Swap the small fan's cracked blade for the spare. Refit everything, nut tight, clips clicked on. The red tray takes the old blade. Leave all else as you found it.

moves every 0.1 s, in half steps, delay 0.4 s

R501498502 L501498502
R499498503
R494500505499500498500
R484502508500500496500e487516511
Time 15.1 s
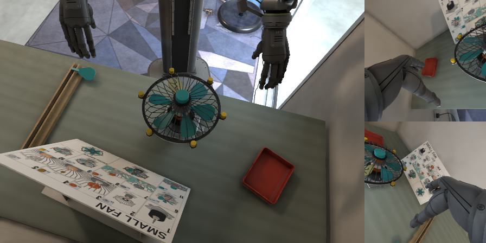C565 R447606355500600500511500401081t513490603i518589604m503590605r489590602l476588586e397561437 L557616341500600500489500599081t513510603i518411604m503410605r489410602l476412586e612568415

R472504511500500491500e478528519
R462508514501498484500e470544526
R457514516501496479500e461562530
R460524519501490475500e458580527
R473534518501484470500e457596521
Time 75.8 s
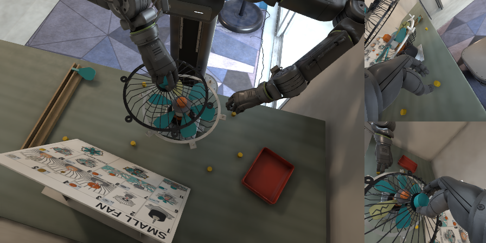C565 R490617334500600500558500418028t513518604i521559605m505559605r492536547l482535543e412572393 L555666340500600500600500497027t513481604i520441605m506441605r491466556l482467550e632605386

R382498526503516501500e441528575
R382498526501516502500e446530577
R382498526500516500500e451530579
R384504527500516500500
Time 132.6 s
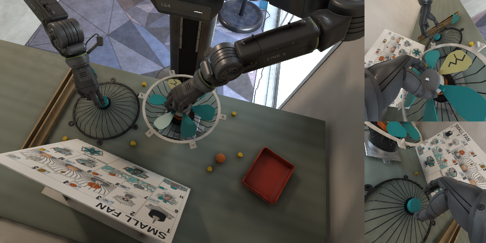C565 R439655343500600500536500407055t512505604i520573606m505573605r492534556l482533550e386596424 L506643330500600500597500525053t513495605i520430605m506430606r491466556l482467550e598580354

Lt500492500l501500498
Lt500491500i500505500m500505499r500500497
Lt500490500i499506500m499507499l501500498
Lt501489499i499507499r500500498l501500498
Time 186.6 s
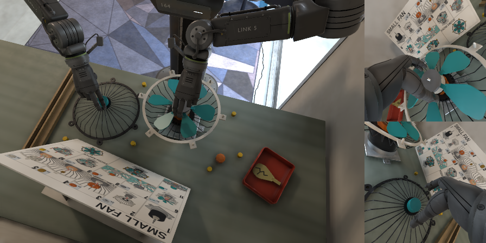C565 R439655343500600500536500407081t513489603i520588605m506590605r492534555l482533550e386593424 L507639330500600500532500595066t513500604i520422605m505421605r492466555l482467549e590575352

L598504408498570501500t500492500i500504500m500504500r500500499l500500499
L597506407498570501500t500499500i500504500m500503500r500501500l500500501
L590524414496566502500t500496500i500503500l500501500
L574552429498556501500t500503500l500500501
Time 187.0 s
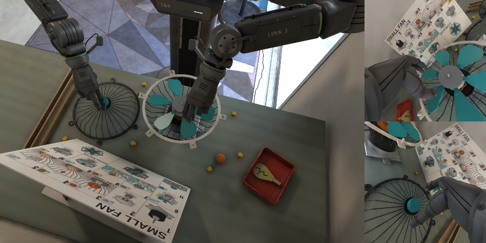C565 R439655343500600500536500407081t513489603i520588605m506590605r492534555l482533550e386593424 L518636319500600501558499582052t513492604i520427605m505427605r492466555l482467550e606580359

L555584449498542501500t500502500
L534608470497526499500e492546484
L519618484497514499500
L510612493497508499500
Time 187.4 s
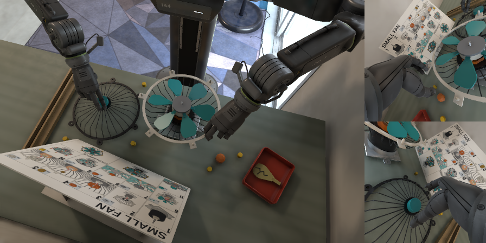C565 R439655343500600500536500407081t513489603i520588605m506590605r492534555l482533550e386593424 L534638304500600501584500554045t513488604i520431605m505431605r492467555l482467550e612589361

L505596497
L504572500
L504546500
L503524501
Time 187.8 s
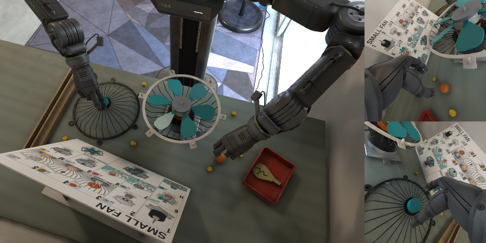C565 R439655343500600500536500407081t513489603i520588605m506590605r492534555l482533550e386593424 L540655298500600500591500540047t513490604i520431605m505431605r492467555l482467550e611597359

L501508502500502500500
hold
hold
hold
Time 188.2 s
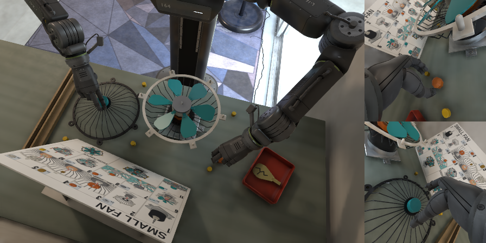C565 R439655343500600500536500407081t513489603i520588605m506590605r492534555l482533550e386593424 L541667298500600500592500539047t513490604i520431605m505431605r492467555l482467550e610602358

hold
hold
hold
hold
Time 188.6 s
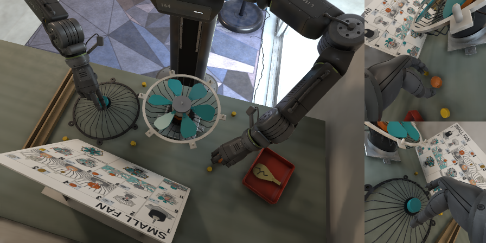C565 R439655343500600500536500407081t513489603i520588605m506590605r492534555l482533550e386593424 L540668298500600500592500538047t513490604i520431605m505431605r492467555l482467550e610602358

L499498503
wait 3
L497512504
L495526504
L495538504
L496540502e490512489
L498536501
L499532503
hold
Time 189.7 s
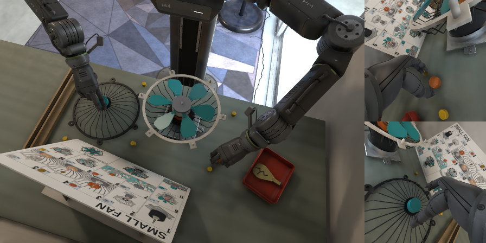C565 R439655343500600500536500407081t513489603i520588605m506590605r492534555l482533550e386593424 L540671298500600500592500538047t513490604i520431605m505431605r492467555l482467550e609603357

L499510503
L501502502
Lt500497500i500503500m500503500
Lt500495500i500505500m500505500
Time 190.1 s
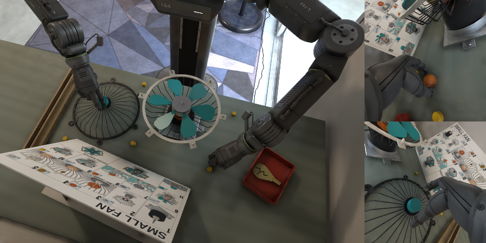C565 R439655343500600500536500407081t513489603i520588605m506590605r492534555l482533550e386593424 L540677298500600500592500538047t513490604i520431605m505431605r492467555l482467550e608605356

Lt500495500i500505500m500505500
Lt500496500i500505500m500505500
Lt500496500i500505500m500505500
Lt500496500i500505500m500505500
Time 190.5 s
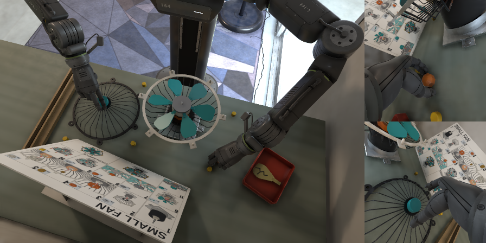C565 R439655343500600500536500407081t513489603i520588605m506590605r492534555l482533550e386593424 L540677298500600500592500538042t513488604i520433605m505433605r492467555l482467550e608605356

Lt500496500i500505500m500505500
Lt500496500i500505500m500505500
Lt500496500i500505500m500505500
Lt500501500i500506500m500505500
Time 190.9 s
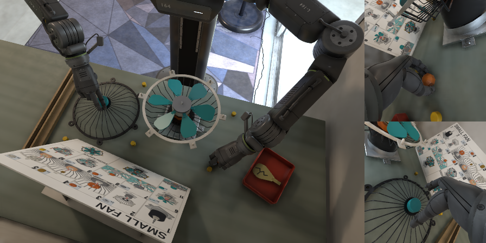C565 R439655343500600500536500407081t513489603i520588605m506590605r492534555l482533550e386593424 L540677298500600500592500538031t513483604i520439605m505439605r492467555l482467550e608605356

Lt500496499i500502499m500501499
Lt501488497i499504498m500503498r500499498l500500498
Lt502480495i499506498m500505497r500500497l501500498
Lt502481495i499508498m500507497
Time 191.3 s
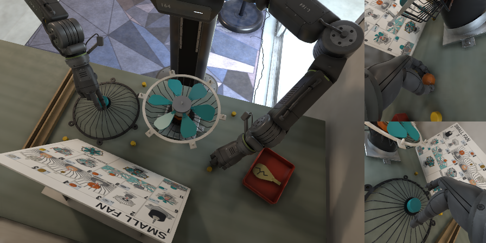C565 R439655343500600500536500407081t513489603i520588605m506590605r492534555l482533550e386593424 L540677298500600500592500538025t513482605i520444606m505444606r492467555l482467550e608605356

Li499509498m500508498r500500498l501500498
Li498510497m500508497r500500498
Lr500500498l500500498
Lr500500498l500500498
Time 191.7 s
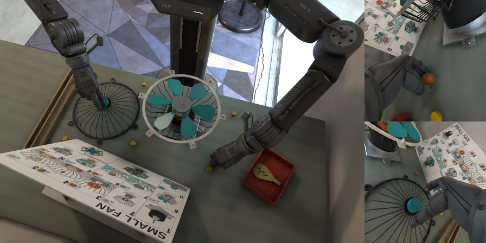C565 R439655343500600500536500407081t513489603i520588605m506590605r492534555l482533550e386593424 L540677298500600500592500538023t513479604i520443605m505444605r492467553l482467548e608605356

hold
Lt501483495r500500498l500500498
hold
L499490503
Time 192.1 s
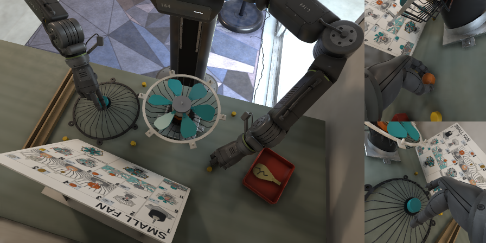C565 R439655343500600500536500407081t513489603i520588605m506590605r492534555l482533550e386593424 L540677298500600500592500538023t513479604i520444605m506444605r492467551l482467546e608605356

L499474503r500499499l500499499
L499448503500498500500
L498420505500496500500
L496396506500494500500e513450514
L495380509500492500500r500499499l500499499
L494370510500488500500
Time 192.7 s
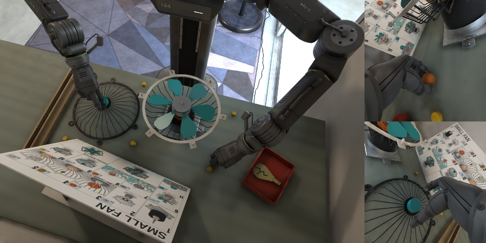C565 R439655343500600500536500407081t513489603i520588605m506590605r492534555l482533550e386593424 L539675298500600500592500538023t513479604i520444605m506444605r492466549l482466544e608604357

L492366511500488500500
L483372519500474500500
L466390536500452500500r499499499e502436517
L452418552502430499500
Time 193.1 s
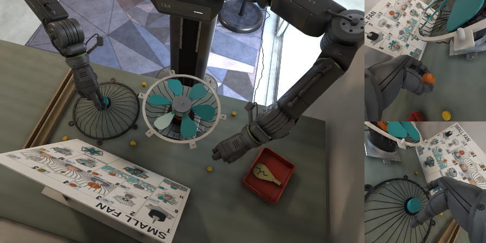C565 R439655343500600500536500407081t513489603i520588605m506590605r492534555l482533550e386593424 L539658299500600500591500542023t513479604i520444605m506444605r492465548l482465543e611596359

L441448562500414500500
L434470565500406500500
L434484565499402503500e432436475
L433488563499402503500e408434467
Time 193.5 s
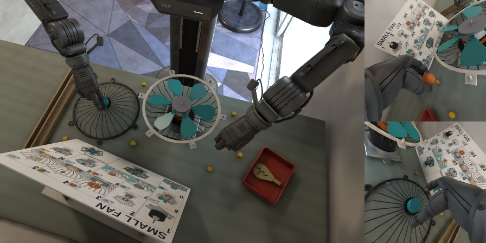C565 R439655343500600500536500407081t513489603i520588605m506590605r492534555l482533550e386593424 L535638302500600500582500558023t513479604i520444605m506444605r492465547l482465543e612586362

L433490563499402503500e387430464
L432490566499402503500e358414473
L433490568498402501500e335398493
L437492564498406501500e324392516
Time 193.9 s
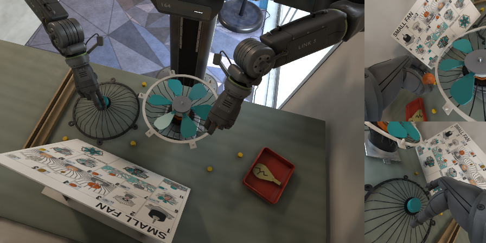C565 R439655343500600500536500407081t513489603i520588605m506590605r492534555l482533550e386593424 L525633313501600500542499591023t513479604i520444605m506444605r491464547l481465543e603575359

L444494558500412500500e327402537
L456502548500430500500e355428541
L473514531500452500500e396460533
L488518517e439484516
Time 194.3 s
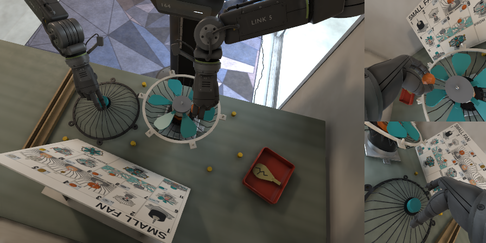C565 R439655343500600500536500407081t513489603i520588605m506590605r492534555l482533550e386593424 L515632322500600500495500600023t513479604i520444605m506444605r491464547l481465543e586564356

L496514506500490500500
hold
hold
hold
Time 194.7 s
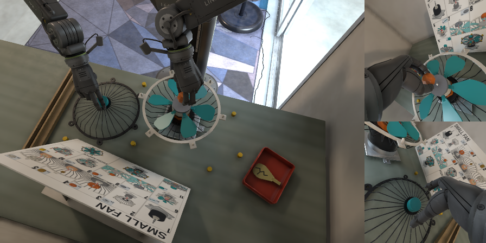C565 R438655344500600500536500407081t513489603i520588605m506590605r492534555l482533550e386593424 L506633330500600500452500588023t513479604i520444605m506444605r491464547l481465543e559550363

hold
hold
hold
hold
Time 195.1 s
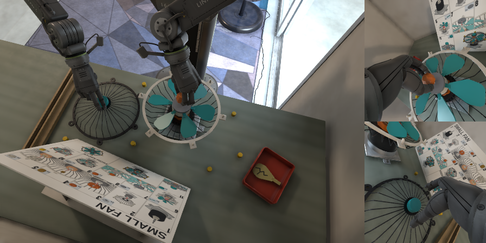C565 R439655343500600500536500407081t513489603i520588605m506590605r492534555l482533550e386593424 L506635331500600500450500586023t513479604i520444605m506444605r491464547l481465543e557550363

hold
hold
hold
L504500500
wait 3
L504498503
hold
hold
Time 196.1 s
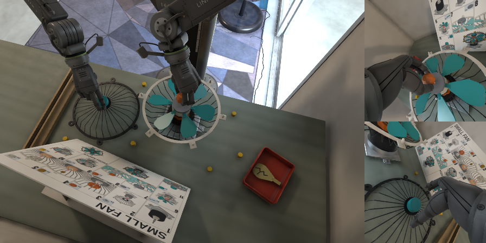C565 R439655343500600500536500407081t513489603i520588605m506590605r492534555l482533550e386593424 L506635330500600500450500586023t513479604i520444605m506444605r491464547l481465543e557550363

L503502501
L503506501
L503510501
L504512503
L504514503
L504514503
L503514501
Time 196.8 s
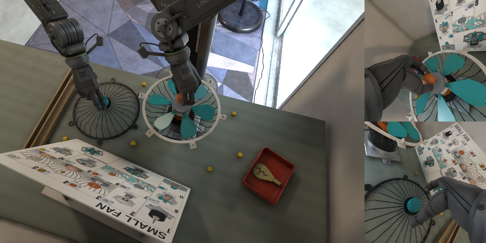C565 R439655344500600500536500407081t513489603i520588605m506590605r492534555l482533550e386593424 L506635331500600500450500586023t513479604i520444605m506444605r491464547l481465543e557550363

L503512501
L503512501
L503510501
hold
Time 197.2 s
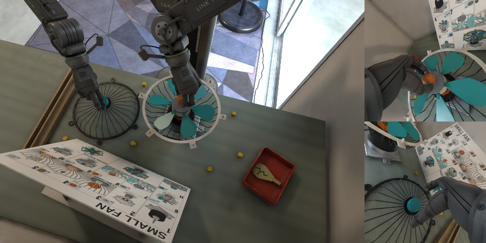C565 R439655343500600500536500407081t513489603i520588605m506590605r492534555l482533550e386593424 L506638331500600500450500586023t513479604i520444605m506444605r491464547l481465543e557552362

hold
hold
hold
L504500503498508501500
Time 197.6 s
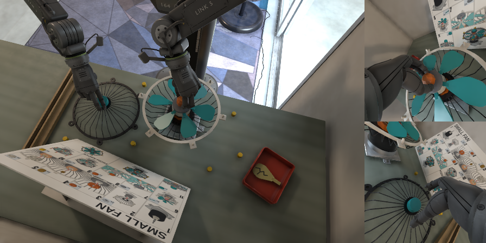C565 R439655343500600500536500407081t513489603i520588605m506590605r492534555l482533550e386593424 L506640331500600500450500586022t513479604i520444605m506444605r491464547l481465543e556552361

L503500501500550500500
L503500501500598500500e590512490
L502500504503634501500e648552471
L502500504501650502500e677586466
L502500504501656502500e676608473
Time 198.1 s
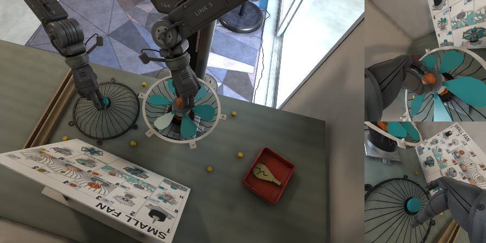C565 R438655343500600500536500407081t513489603i520588605m506590605r492534555l482533550e386593424 L506640330500600500452501588022t513479604i520444605m506444605r491464547l481465543e557552361

L504500503498656501500
L504500505498646501500
L502498504497634504500e575574499
L501498502500626504500e556606482
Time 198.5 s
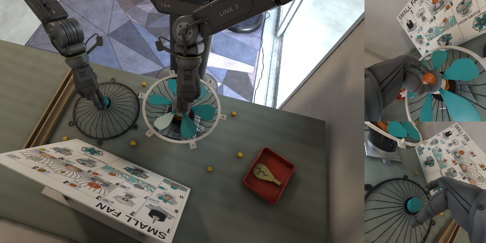C565 R439655343500600500536500407081t513489603i520588605m506590605r492534555l482533550e386593424 L506640330500600501523499597022t512479604i520443605m505444605r491464547l481465543e583563356

L501498502500628504500e534628468
L503500501501634502500
L504500503501644502500
L502498504502640504500t502489497i499508498m499507498e437554457
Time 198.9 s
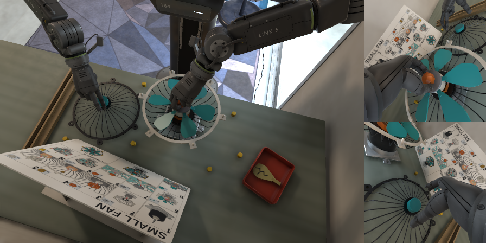C565 R438655343500600500536500407081t513489603i520588605m506590605r492534555l482533550e386593424 L506640331502600500587498549022t512478604i520443605m505443605r491464547l481465543e598576356

L503498505502602504500t500497500i500503500m500502500
L503498505502544504500t500501500i500499500m500499500
L504498505500466500500t500501500m501498500
L504500503499404498500t500501500i500498500m500498500e548464530
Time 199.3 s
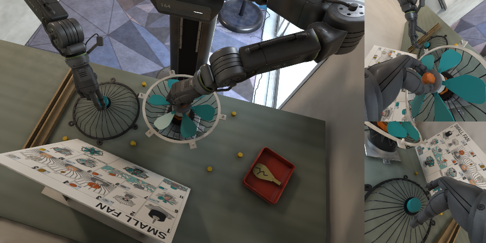C565 R438655344500600500536500407081t513489603i520588605m506590605r492534555l482533550e386593424 L506640330502600499597498476022t512478604i520442605m505443605r491464547l481465543e595592349

L504498503500372500500t500502500i500497500m500498500
L502498504499364503500t500503500i500496500m500497500
L499496503500366504500
L499496503500370504500m500499499e493440517
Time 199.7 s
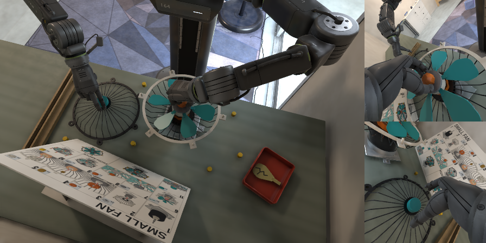C565 R439655343500600500536500407081t513489603i520588605m506590605r492534555l482533550e386593424 L506640330500600500588500452026t512480604i520441605m505441605r491464547l481465543e593593348

L497496504500368504500t500501500m500500499r500500501l500500501
L499496503497360504500t500501500i500501500m500501500r500501503l501502502
L498496501496350502500m500500501l501503503e406452476
L496496502496344502500r501503503l501501504e365418487
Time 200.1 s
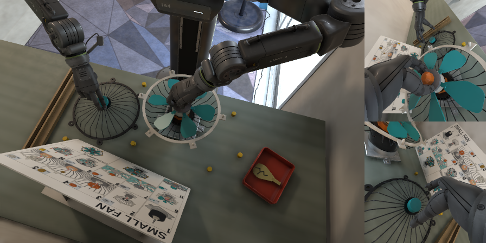C565 R439655344500600500536500407081t513489603i520588605m506590605r492534555l482533550e386593424 L507640330502600500595498532033t512483604i520437605m505437605r491464547l481465543e599580355

L496496502496342500500t501496500i500504500m500503500r500501506l500501505e324380514
L498496501495342498500i500505500m500505500l500500504e299364548
L503494501494360496500i500505500m500505500e319392557
L504494500495406498500t500497500i499500500m500500499
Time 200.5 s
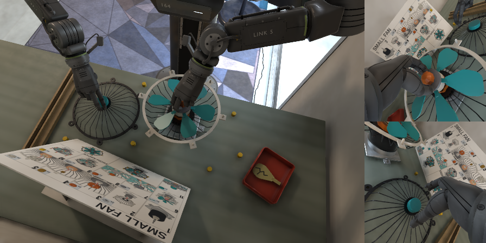C565 R439655343500600500536500407081t513489603i520588605m506590605r492534555l482533550e386593424 L507640331500600502543498590033t512483604i520437605m505437605r491465550l482467545e587572352

L504494500497472499500t500501500i500501499m500501499e456472524
L506498499500548500500t501493499i499505499m500504499r500500499
L505500502502608499500t501488497i499508498m500507498r500500497l501500498e598516491
L504500503500642500500t501489498i499505499m500505499e654562470
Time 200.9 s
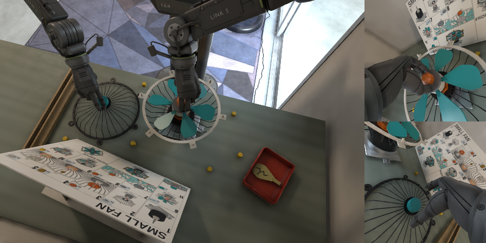C565 R438655344500600500536500407081t513489603i520588605m506590605r492534555l482533550e386593424 L506640331500600500461499592027t513480604i520441606m505441606r491466555l482467550e559554359

L504498503500654500500t499488497i500505499m500504499e674588469
L504498503498658501500t499487497i500507499m500505499r500500498l501500498e666602480
L504498503498654501500t499486496i499508498m500507498r500500498e638594496
L504498503496646502500t500484496i499509498r500500498l500500498
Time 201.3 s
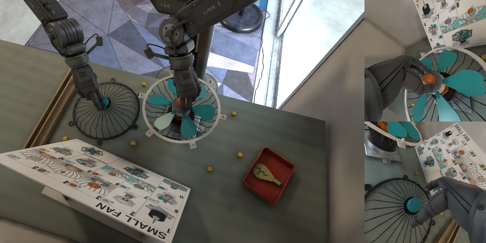C565 R438655344500600500536500407081t513489603i520588605m506590605r492534555l482533550e386593423 L506640330500600500476500597025t514480604i520443605m505443605r491466554l482467549e564553360

L503498501497636504500t500485496m500508497r500500498l500500498e571584495
L503498501497632504500m500509497r500500498e544598481
L502498499500632504500r500499498l500499498
L503498501502640504500
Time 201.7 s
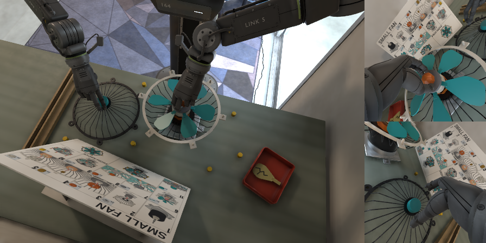C565 R439655343500600500536500407081t513489603i520588605m506590605r492534555l482533550e386593424 L506640331502600501567498574023t513478604i520442605m505442605r492466551l483467547e594570356

L503498501502648504500
L502498504502628504500e440558458
L502498504503584505500r500499499l500499499
hold
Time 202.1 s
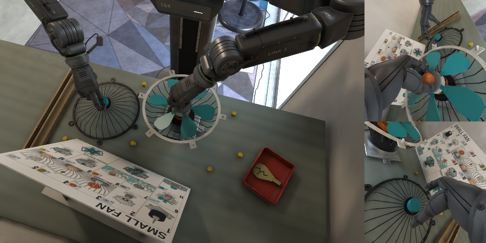C565 R439655344500600500536500407081t513489603i520588605m506590605r492534555l482533550e386593424 L506640331502600499598498518023t513478604i520443605m506442605r492466549l482467545e599582354

Lt500488497i499507498m499507498
Lt500491497i499506498m499506498r500499499
Lt500489497m500507498
Lt501490498i499505499m500506498
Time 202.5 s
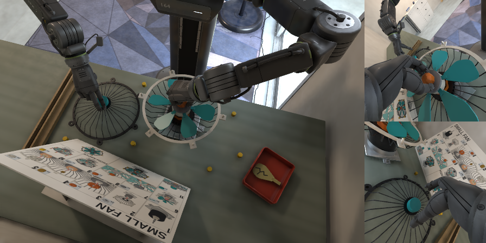C565 R439655343500600500536500407081t513489603i520588605m506590605r492534555l482533550e386593424 L506640330500600500584500446023t513478604i520443605m506442605r492465548l482466543e591593348

Lt500496500i500502500m500502500
L501498502500490500500t501500500i500499500m500499500r500501501
L503498501499448498500t500501500i500499500m500498500e528482516
L503500501499402498500t500501500i500498500m500498500
L503498501498374501500t500502500i500497500m500497500e553440541
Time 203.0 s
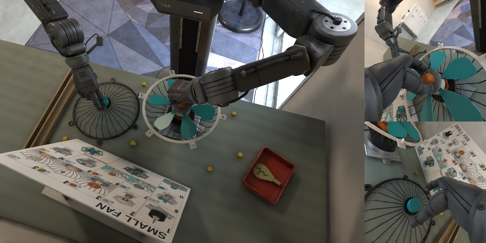C565 R439655343500600500536500407081t513489603i520588605m506590605r492534555l482533550e386593424 L506640331500600500583500444024t512479604i520443605m505442605r492464547l482465543e591593347

L502496504499366503500t500504500i500496500m500497500
L501496502500370504500t500503500m500497500
L500496504500374504500m500499500e497448517
L498498505500372504500r500500502l501502502e479472499
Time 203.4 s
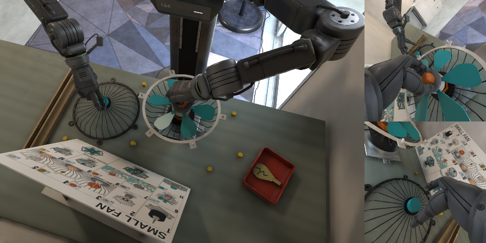C565 R439655344500600500536500407081t513489603i520588605m506590605r492534555l482533550e386593424 L507640330502600499599498483029t513481605i521440605m505439606r492465548l482465543e597588351

L499498503499362503500r500501503l500502504
L497496499497352504500l500501504e416466474
L497494499496346502500e374426483
L497496499496344500500t500496500i499504500m500504500r500500505l501500504e333384509
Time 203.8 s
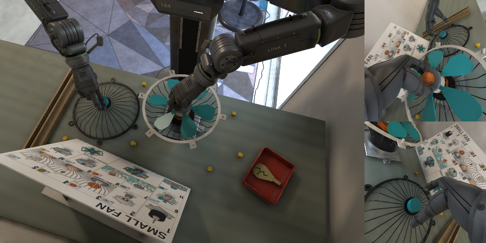C565 R439655343500600500536500407081t513489603i520588605m506590605r492534555l482533550e386593424 L507640331502600501584498554034t512484604i521437605m505437605r492465548l482466543e598578355

L500496500497342499500t500495500i499505500m500505500e303362542
L502496499496352497500t500495500i500505500m500505500e309384559
L504494500495394498500t500496500i500505500m500505500
L503494501496454497500t501500500i500501500m500505500
